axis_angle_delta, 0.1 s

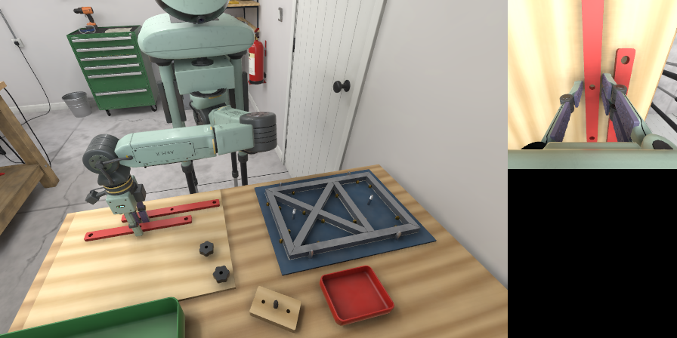R 576 -277 879, 0 0 -100, -100 7 0, 33. Base. Camera 1090 -77 1428, -75 21 -63, 28 96 -2

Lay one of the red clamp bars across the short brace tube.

position: 0.0 0.0 0.0; gripper: 0.0
base: 0.0 0.0 0.0
